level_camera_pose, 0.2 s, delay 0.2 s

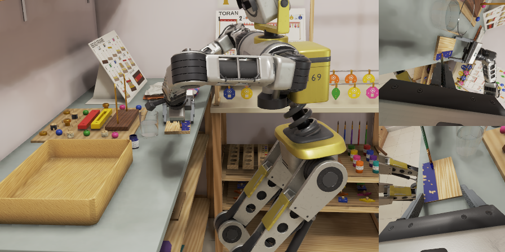R -62 574 1851, -3 67 -74, -100 0 3, 89. L -53 503 1675, 3 63 78, 2 -78 63, 5. Base. Camera 591, -1 31 95, 100 4 0
R484644713497567426400500503089 L487626669503563578502422563005 B500500500

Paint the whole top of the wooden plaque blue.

R484644713497567426400500503079 L486626664503564577502423564000
